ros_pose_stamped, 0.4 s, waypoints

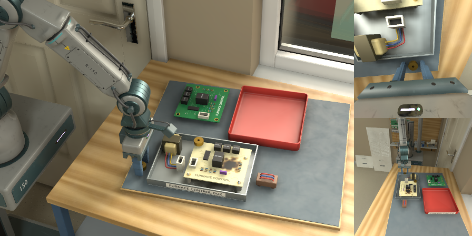R 476 45 28, -1 -1 -100, 10 -99 1, 38. Base. Camera 1000 -872 1122, -31 68 -67, 93 37 -5
pose: {position: {x: 0.4761, y: 0.0449, z: 0.0276}, orientation: {x: 0.999, y: 0.052, z: -0.003, w: 0.004}}
gripper: {position: 0.0384}
base: {forward: 0.0000, left: 0.0000, turn_left: 0.000}

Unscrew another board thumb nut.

pose: {position: {x: 0.4821, y: 0.0498, z: 0.0682}, orientation: {x: 0.999, y: -0.033, z: -0.004, w: 0.004}}
